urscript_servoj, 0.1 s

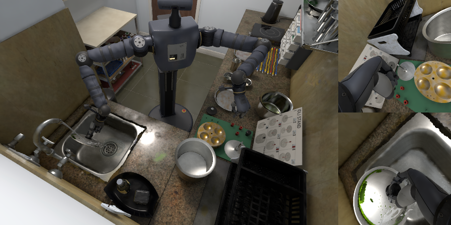R joints 57 88 -98 99 39 -61 -118, 372 -658 46, 63 -62 -47, -67 -12 -73, 31, tips 14 27 124, 24 71 125, 7 74 124, -10 43 56, -22 42 51. L joints 97 50 -97 108 59 -71 69, 585 208 244, 0 0 -100, -100 -9 0, 0, tips 21 -44 80, 17 -47 124, 6 -44 75, -10 -40 66, -22 -39 60. Torso joints 771. Base. Camera 1012 -303 1028, -56 16 -81, 26 96 1
servoj([0.9873, 1.5348, -1.7116, 1.7347, 0.6766, -1.0586, -2.0674]) # right
rq_move(173) # right
set_thumb([0.014, 0.027, 0.124]) # right
set_index([0.024, 0.071, 0.125]) # right
set_middle([0.007, 0.074, 0.124]) # right
set_ring([-0.010, 0.043, 0.056]) # right
set_little([-0.022, 0.042, 0.051]) # right
servoj([1.6924, 0.8764, -1.7012, 1.8853, 1.0314, -1.2325, 1.2129]) # left
rq_move(255) # left
set_thumb([0.021, -0.044, 0.080]) # left
set_index([0.017, -0.047, 0.124]) # left
set_middle([0.006, -0.044, 0.075]) # left
set_ring([-0.010, -0.040, 0.066]) # left
set_little([-0.022, -0.039, 0.060]) # left
set_torso([0.771])
set_base([0.000, 0.000, 0.0000])

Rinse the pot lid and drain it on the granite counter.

servoj([0.9892, 1.5459, -1.7045, 1.7430, 0.6995, -1.0304, -2.0509]) # right
rq_move(213) # right
set_thumb([0.018, 0.055, 0.114]) # right
set_index([0.022, 0.055, 0.121]) # right
set_middle([0.006, 0.061, 0.121]) # right
set_little([-0.021, 0.041, 0.051]) # right
servoj([1.6923, 0.8775, -1.7012, 1.8862, 1.0312, -1.2322, 1.2129]) # left
set_index([0.017, -0.048, 0.125]) # left
set_middle([0.006, -0.044, 0.074]) # left
set_base([0.000, 0.000, -0.0001])
